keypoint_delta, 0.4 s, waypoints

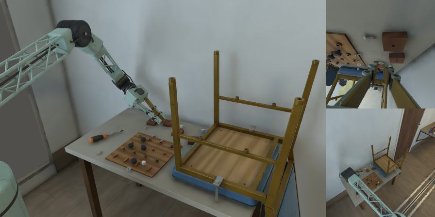R -61 738 1362, 67 55 -49, 59 0 81, 22. Base. Camera 803, -2 44 90, 100 6 0

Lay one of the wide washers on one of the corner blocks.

R524497515544493550519494553 B500500500
